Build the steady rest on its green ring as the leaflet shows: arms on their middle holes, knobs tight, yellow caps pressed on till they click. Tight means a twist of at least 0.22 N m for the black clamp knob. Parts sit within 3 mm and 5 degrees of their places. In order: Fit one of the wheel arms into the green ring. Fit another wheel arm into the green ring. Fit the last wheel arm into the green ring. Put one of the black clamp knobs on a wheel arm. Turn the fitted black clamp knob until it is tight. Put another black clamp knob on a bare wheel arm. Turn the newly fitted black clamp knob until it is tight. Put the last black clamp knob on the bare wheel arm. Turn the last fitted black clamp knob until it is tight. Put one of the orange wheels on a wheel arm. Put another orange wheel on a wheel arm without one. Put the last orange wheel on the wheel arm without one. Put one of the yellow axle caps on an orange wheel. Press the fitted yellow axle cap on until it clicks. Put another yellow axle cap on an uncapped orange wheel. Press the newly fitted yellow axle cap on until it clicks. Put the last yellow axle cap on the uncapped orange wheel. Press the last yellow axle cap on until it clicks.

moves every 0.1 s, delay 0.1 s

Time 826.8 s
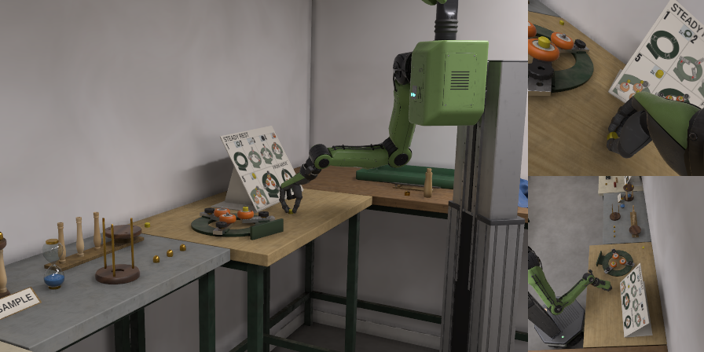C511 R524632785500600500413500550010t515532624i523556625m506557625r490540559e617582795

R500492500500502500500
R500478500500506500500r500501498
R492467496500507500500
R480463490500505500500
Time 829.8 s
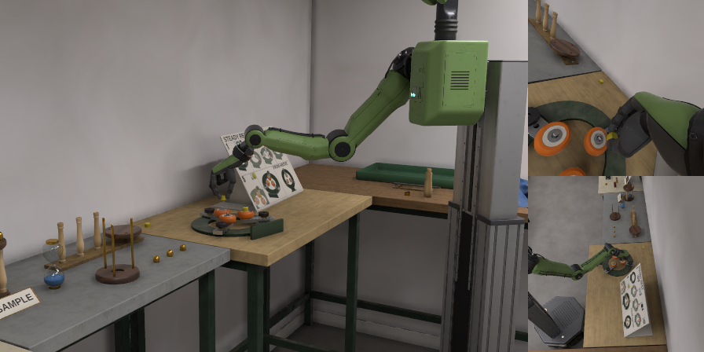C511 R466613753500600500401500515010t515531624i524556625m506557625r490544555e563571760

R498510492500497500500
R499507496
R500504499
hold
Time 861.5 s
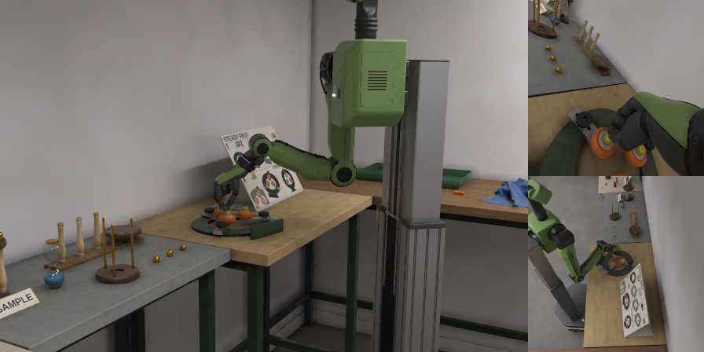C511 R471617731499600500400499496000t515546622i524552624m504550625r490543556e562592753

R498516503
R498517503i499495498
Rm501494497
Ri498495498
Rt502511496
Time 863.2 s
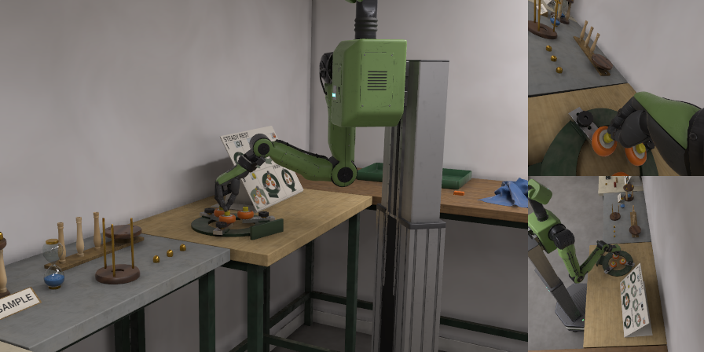C511 R472617731499600500400499496000t515548622i524553626m505551625r490543556e563592754

R499498504500501499500t501503499i499496498m501496498r500499501
R500492506500503499500t501504499r500499502
R501489507500503500500t500506498m500495498
R501491507500503501500t500508497i498495498m500494497
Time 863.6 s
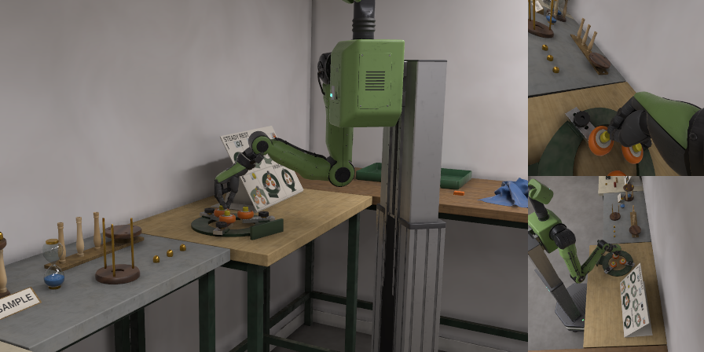C511 R471615733500600500400500499000t516547623i524553625m506551625r490542557e562592755

R500496505500502500500t501509497i498494498
Rt501510496i498493497m499493496r500500499
Rt501511495r500501499
R500501500500500500500t500510496
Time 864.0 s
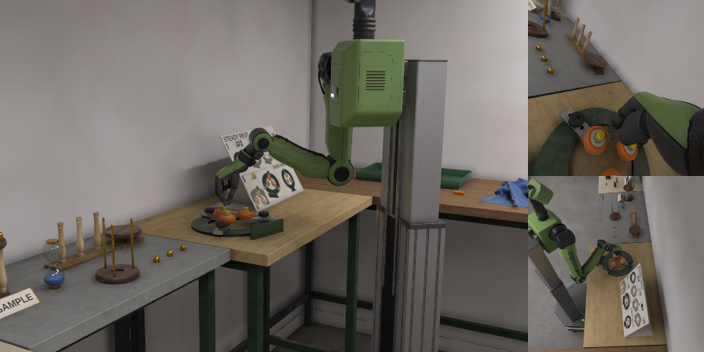C511 R472613735500600500400500501000t516547623i524554625m506551626r490542558e561591757

Rt500507497i499494498m500495497r500501498
Rt500498499i500500499m500502499r500499501
Rt500485501i502511501m500513501r500498506
Rt500479501i500516501m500519501
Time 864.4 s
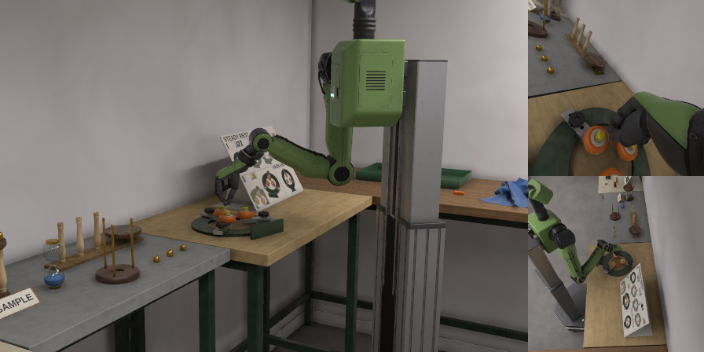C511 R472613735500600500400500501000t516547623i524554625m506552625r490542557e561591757

Rt499477501i500515500m499514500r500499506
Ri499509500m500510500r500499505
hold
Rt500498500
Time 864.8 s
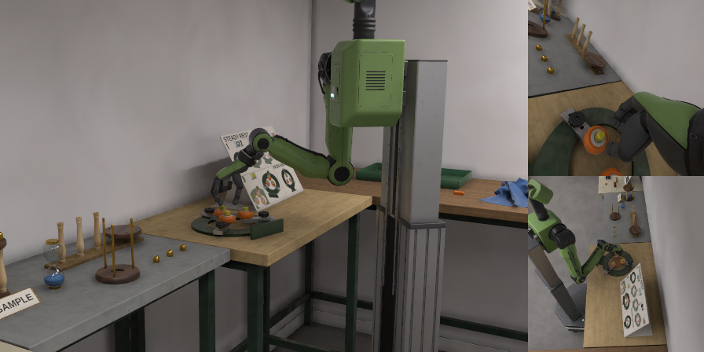C511 R472613735500600500400500501031t515524624i524570626m506569626r490540565e561591757

Rt500500501m500501500
hold
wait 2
R500501495500498500500
R500503490500496500500
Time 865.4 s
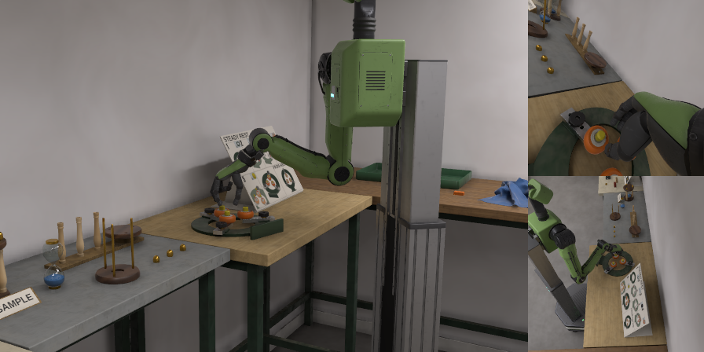C511 R472614735500600500400500501033t515523625i524571626m506571626r490540566e561591757

R500509489500495500500
R500515491500496500500
R500514496
R500509499500499500500
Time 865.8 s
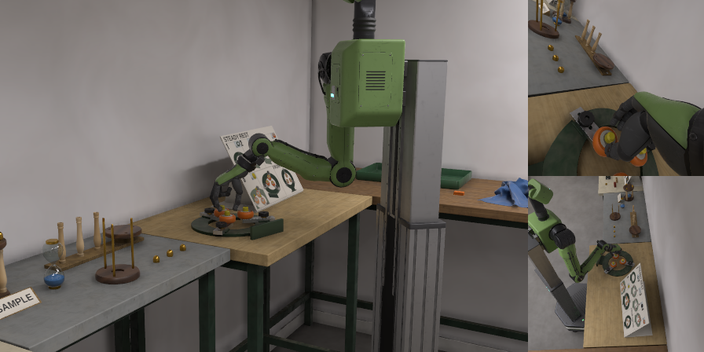C511 R472618731500600500400500495033t515523625i524571626m506571626r490540566e563592753

R500504500
hold
hold
Rt500505500i499494500m500495500
Rt500506500i499493500m500494500
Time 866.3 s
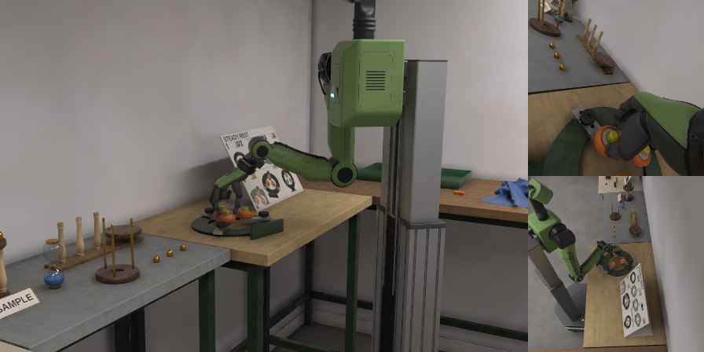C511 R472620731500600500400500494033t515523625i524571626m506571626r490540566e563592752

Ri500493500m500494500
Rt500505500i500493500m500494500
Rt500504500i500493500m500494500
Rt500504500i500493500m500494500
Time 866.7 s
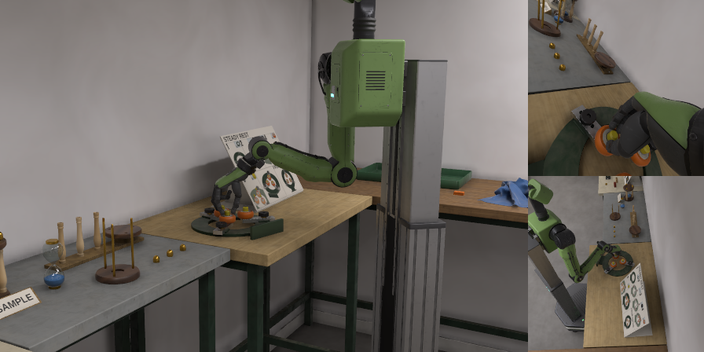C511 R472620731500600500400500494018t515530625i524562626m506563626r490540566e563592752

Rt500505500i500492499m500494499
Rt500505500i500498499m500499499
Rt500504498i499496498m500497498
Rt500510497i498494498m500495498r500500497
Rt501514495i498490497m500492497
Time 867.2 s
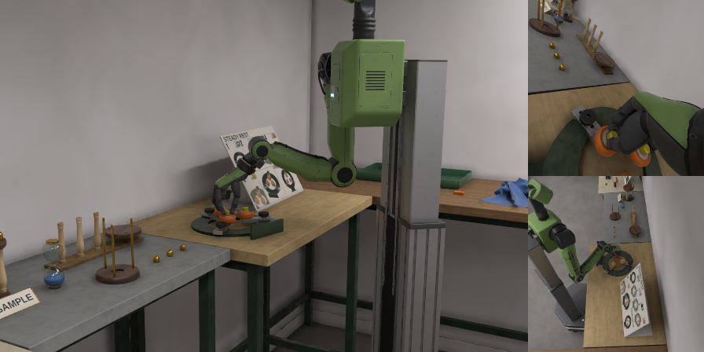C511 R472620731500600500400500494012t516532625i524558626m506560626r490540566e563592752

Rr500500497
Rt501514496r500500497
Rt501514495i498491497r500500497
hold
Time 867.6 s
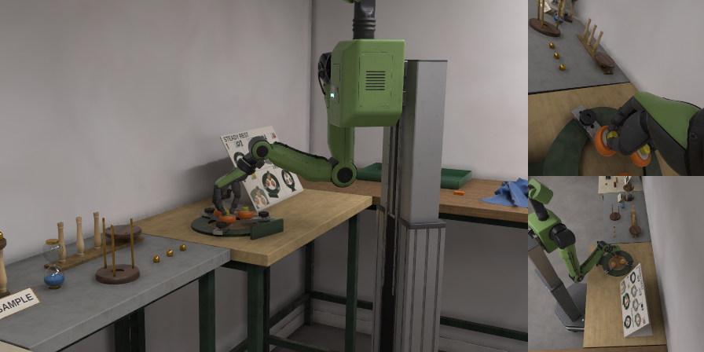C511 R471620731500600500400500494009t516533624i524557626m506559625r490540562e563592752

Rr500501497
hold
hold
R500498500r500501497
R500495500
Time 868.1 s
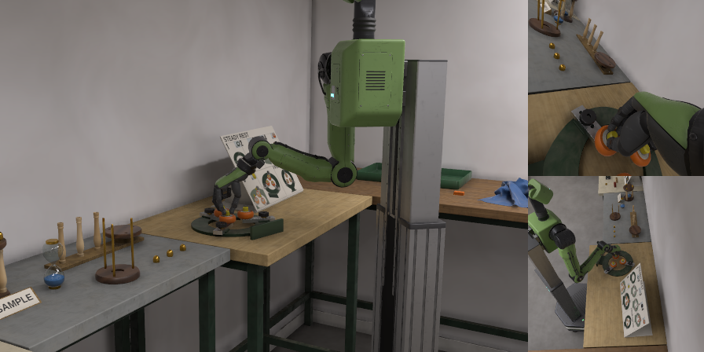C511 R472620731500600500400500494009t516534624i524557626m506559625r490541559e563592752

R500491500
R500488499
R501488500500501500500t500505499r500501500
R500489500
